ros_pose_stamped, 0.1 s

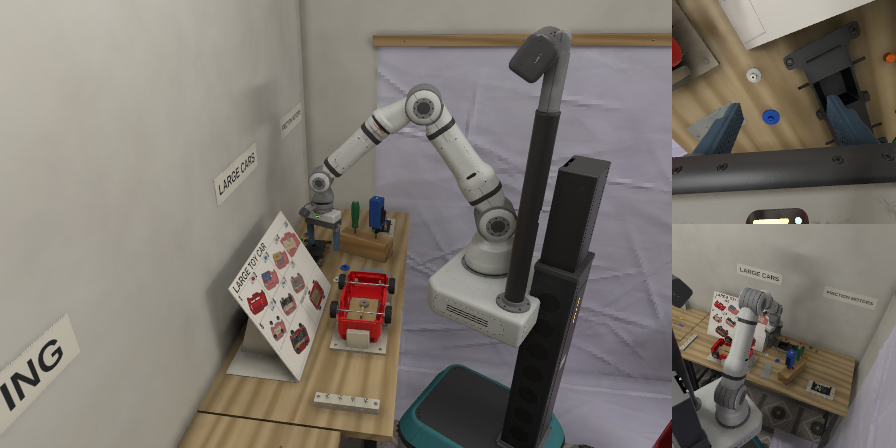R 507 273 128, 0 0 -100, 99 14 0, 84. Camera -390 1251 867, 58 -68 -45, -76 -64 -2
pose: {position: {x: 0.5070, y: 0.2726, z: 0.1281}, orientation: {x: -0.654, y: -0.756, z: 0.001, w: 0.001}}
gripper: {position: 0.0843}

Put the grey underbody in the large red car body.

pose: {position: {x: 0.5443, y: 0.2520, z: 0.1284}, orientation: {x: -0.586, y: -0.810, z: 0.001, w: 0.000}}
